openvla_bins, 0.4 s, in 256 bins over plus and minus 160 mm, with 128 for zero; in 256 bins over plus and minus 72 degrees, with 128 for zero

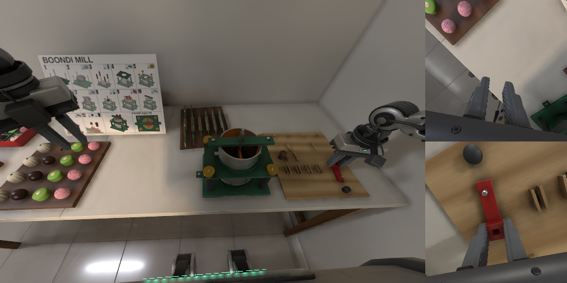R 428 77 494, 0 66 75, -98 -14 12, 21. L -307 -2 311, 0 65 76, 79 -47 40, 20. Base. Camera 1295, 0 -66 -75

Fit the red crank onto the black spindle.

121 113 110 128 125 125 0 128 128 128 128 128 128 47 128 128 128
